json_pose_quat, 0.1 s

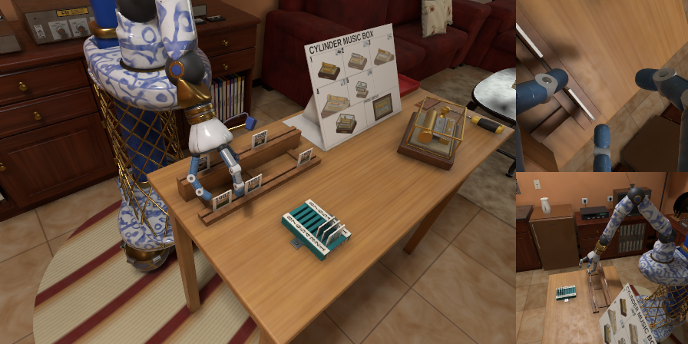R 595 -62 87, 55 2 -83, 44 -86 27, 71, tips 0 -44 146, 37 22 147, -38 22 146. Base. Camera 977 -314 555, -56 49 -67, 61 79 7
{"arm": {"position": [0.595, -0.062, 0.087], "rotation": [0.070, 0.921, 0.259, 0.281], "gripper": 0.071, "thumb": [0.000, -0.044, 0.146], "index": [0.037, 0.022, 0.147], "middle": [-0.038, 0.022, 0.146]}, "base": [0.000, 0.000, 0.000]}

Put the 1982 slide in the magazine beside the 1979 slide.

{"arm": {"position": [0.596, -0.064, 0.083], "rotation": [0.071, 0.922, 0.257, 0.281], "gripper": 0.072, "index": [0.038, 0.022, 0.147]}}
